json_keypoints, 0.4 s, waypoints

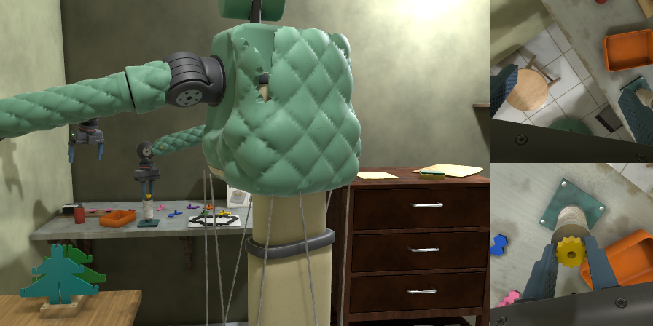R 740 151 143, 0 0 -100, -30 96 0, 30. L 708 421 340, 29 8 -95, 27 -96 0, 110. Base. Camera -979 719 553, 83 -54 -15, -54 -84 0
{"right": {"points": [740.4, 151.4, 263.4, 747.8, 127.4, 143.5, 733.0, 175.2, 143.4]}, "left": {"points": [673.1, 411.3, 454.9, 725.0, 358.4, 340.2, 690.1, 483.6, 340.4]}, "base": [0.0, 0.0, 0.000]}

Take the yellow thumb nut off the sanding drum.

{"right": {"points": [741.2, 151.7, 266.0, 747.3, 131.4, 146.0, 734.5, 171.4, 145.9]}, "left": {"points": [673.1, 411.1, 455.0, 724.9, 358.3, 340.4, 690.0, 483.5, 340.6]}, "base": [0.2, -0.1, 0.000]}
